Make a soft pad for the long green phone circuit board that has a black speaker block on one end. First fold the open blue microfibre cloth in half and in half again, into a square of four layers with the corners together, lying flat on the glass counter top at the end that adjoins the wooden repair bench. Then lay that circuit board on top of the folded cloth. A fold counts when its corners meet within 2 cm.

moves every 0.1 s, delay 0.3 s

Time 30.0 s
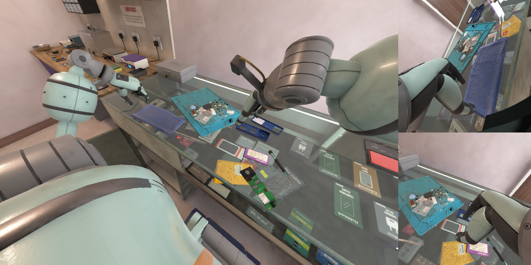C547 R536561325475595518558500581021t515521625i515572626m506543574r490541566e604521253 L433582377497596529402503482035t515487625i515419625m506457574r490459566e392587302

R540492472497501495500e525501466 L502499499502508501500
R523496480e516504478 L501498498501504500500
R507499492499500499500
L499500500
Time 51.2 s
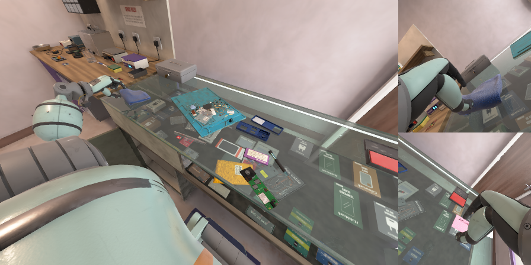C547 R623550256500600500560500580021t515521625i515572626m506543574r490541566e623532158 L398587406531575558450565443020t515477624i515429625m506457574r490460566e392593293

hold
hold
L500506500
L499512502
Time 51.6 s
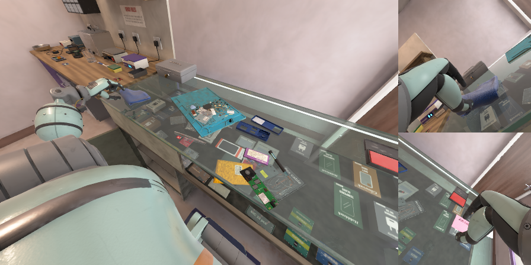C547 R623550256500600500560500580021t515521625i515572626m506543574r490541566e623532158 L398588406537572559448568449020t515477624i515429625m506457574r490460566e393593295

L499515503499501500500
L500514504
L502510505
L505506505
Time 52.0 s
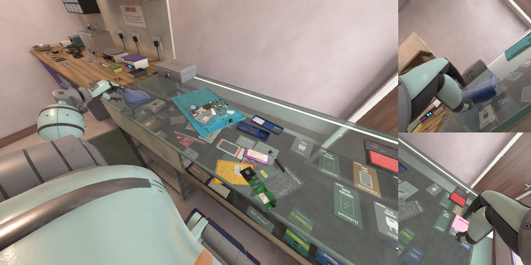C547 R623550256500600500560500580021t515521625i515572626m506543574r490541566e623532159 L398592407537573558448568448020t515477624i515429625m506457574r490460566e394593296

L507503506
L506502505
L503500503t500497500i500503500r500500499
Lt500492499i500508499m500500497r500500497
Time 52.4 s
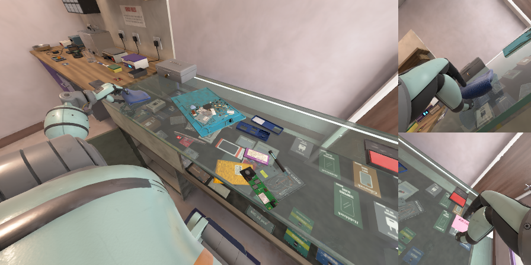C547 R623550256500600500560500580021t515521625i515572626m506543574r490541566e623532159 L400596410537573557447568448020t515477624i515429625m506457574r490460566e395594298

L500499499t501487497i501513497
Lt501486497i501513497m500500497r500500497
Lt501487497i502512497m500500497r500500497
Li501508498m500500497
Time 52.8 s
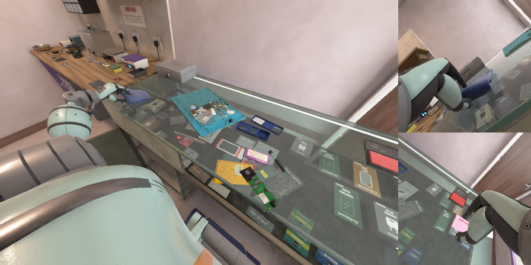C547 R623550256500600500560500580021t515521625i515572626m506543574r490541566e623532158 L401596411537573558447568448010t515471623i516436624m506457572r490460564e396594298

Lt500492498i501508498m500500497r500500497
Lt500491498i501509498m500500497r500499497
Lt500490497i501509497m500500497
Li501510497m500500497r500499497
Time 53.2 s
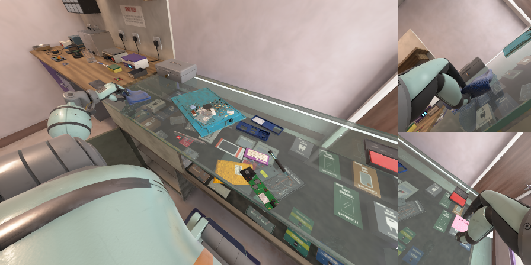C547 R623550256500600500560500580021t515521625i515572626m506543574r490541566e623532158 L401596411537573558447568448000t516463622i516442623m507456568r490460561e396594298

Lt501489496i502511496m500500497
Lt501489497m500499498r500499498
Lm500499498
Lr500499499
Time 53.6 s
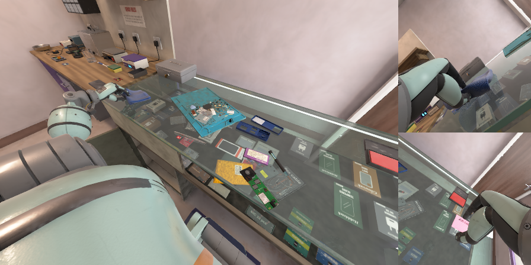C547 R623550256500600500560500580021t515521625i515572626m506543574r490541566e623532159 L401596411537573558447568448000t516463622i516443624m507456565r490459557e396594298

Lt500488496i501512496m500499499r500499499
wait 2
Li502513496
L500498499t501487496
L501490501500501499500i502513495
L502481503t501486495i502513495
L504476506499500501500t501486495i503514495
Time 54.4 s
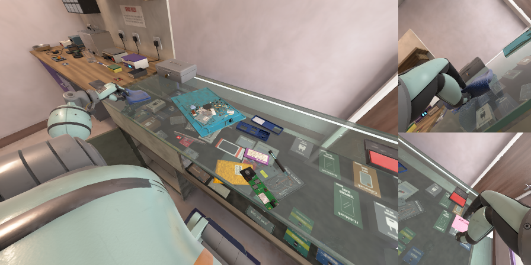C547 R623550256500600500560500580021t515521625i515572626m506543574r490541566e623532159 L401596411537573558447568448000t516463623i516443624m507455562r490457556e396594298

L507475508497500504500
L510477510493499507500e489474515
L512479512490499509500t500485495e487467517
L513480513490499510500
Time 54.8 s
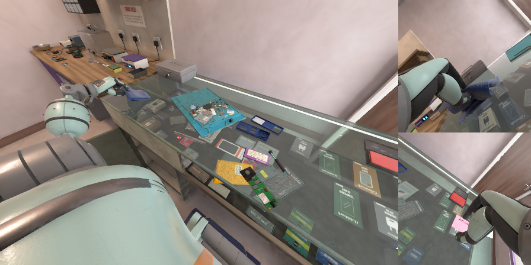C547 R623550256500600500560500580021t515521625i515572626m506543574r490541566e623532159 L403587413536575556446566447000t517463623i517443625m507455562r490457556e394589301

L513481514490499510500
L514481514489499510500i501514494
L514481513489499511500
L515481511490499511500t500484494
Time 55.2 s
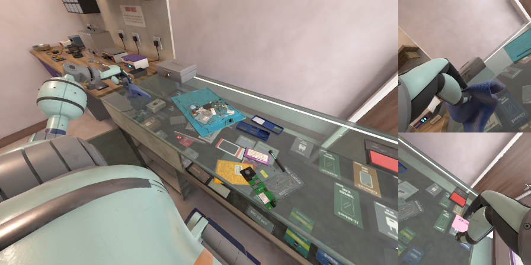C547 R623549256500600500560500580021t515521625i515572626m506543574r490541566e623532159 L408579419524587544438548438000t517463624i518444625m507455562r490457556e388575308

L515481509490499510500
L513486509492499507500e503434519
L510491510494498505500e507426516
L510494511495497505500e517422518
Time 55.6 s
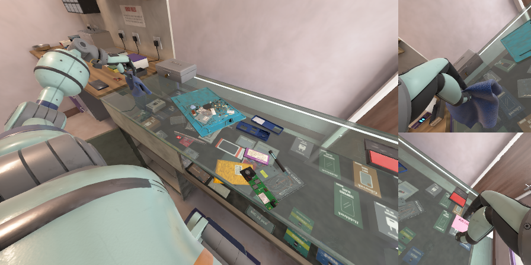C547 R623549256500600500560500580021t515521625i515572626m506543574r490541566e623532159 L414571425508595529433527431000t516463624i516445624m507455562r490457556e388555317

L511493513496496504500
L518496515496497504500i502513495
L519499517497498504500
L518500518497498503500
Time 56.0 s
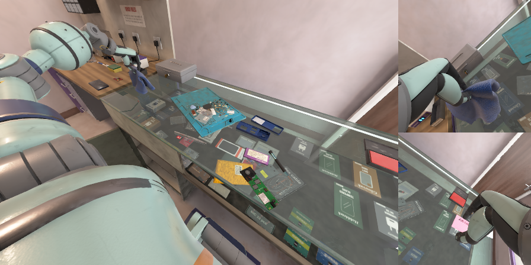C547 R623549256500600500560500580021t515521625i515572626m506543574r490541566e623532159 L419568433500598520435515426000t516463624i516445624m507455562r490457556e393527324

L515500515497498502500
L514499513497498502500
L513498511497498503500
L513499508497498502500e555512527
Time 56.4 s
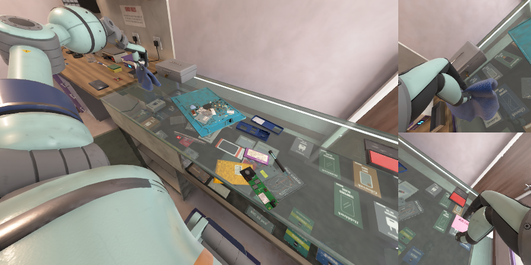C547 R623550256500600500560500580021t515521625i515572626m506543574r490541566e623532158 L426569441494599515436508423000t516463624i516445624m507455562r490457556e409519334

L509499502e541509519
L504497497501500501500
L499498493
hold
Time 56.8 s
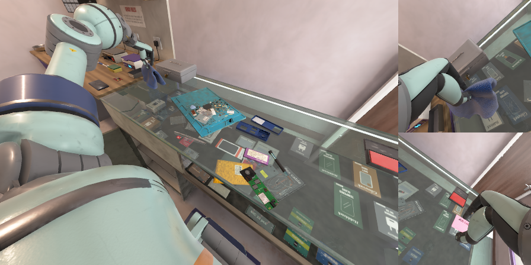C547 R623550256500600500560500580021t515521625i515572626m506543574r490541566e623532158 L431569447491599510438503422000t516463624i516445624m507455562r490457556e425521342

hold
hold
hold
hold
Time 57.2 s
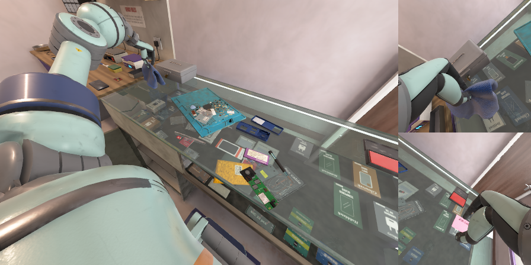C547 R623550256500600500560500580021t515521625i515572626m506543574r490541566e623532158 L431569447491599511438503422000t516463624i516445624m507455562r490457556e425521342

hold
L500499492
hold
hold
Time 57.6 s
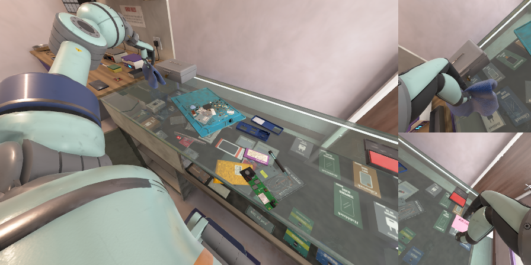C547 R623550256500600500560500580021t515521625i515572626m506543574r490541566e623532158 L431569447491599511438503422000t516463624i516445624m507455562r490457556e425520342

hold
hold
hold
hold
